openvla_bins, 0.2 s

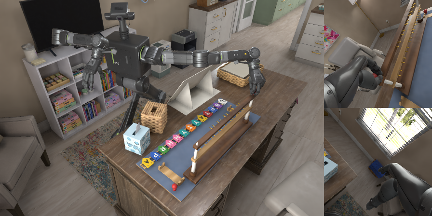R -362 -138 1293, 1 78 62, -43 57 -70, 96, tips 15 -12 123, 21 106 124, 4 106 125, -13 107 122, -28 104 102. L 539 -94 1385, 7 82 57, -12 -56 82, 0, tips 18 -42 121, 23 -53 123, 5 -61 124, -10 -43 56, -22 -42 51. Base. Camera 1838, -1 -78 -62

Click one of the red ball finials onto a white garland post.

128 128 128 128 128 128 255 128 128 128 128 128 128 128 128 128 128 128 128 128 128 128 128 125 126 128 128 128 20 127 132 129 128 124 129 128 125 128 128 129 129 128 128 128 128 128 128
